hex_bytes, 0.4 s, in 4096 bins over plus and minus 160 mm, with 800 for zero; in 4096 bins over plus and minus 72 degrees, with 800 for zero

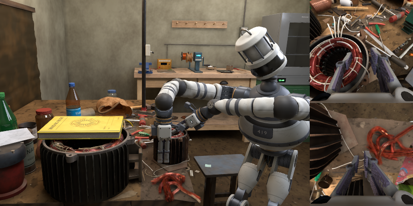R 38 458 936, 0 100 0, 11 0 -99, 13. L 105 416 1136, -66 62 42, 52 -1 85, 48. Camera 532, 0 24 97, 100 -1 0

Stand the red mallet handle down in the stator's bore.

81D7EB7E98007F7826E43800800800800800800AAD
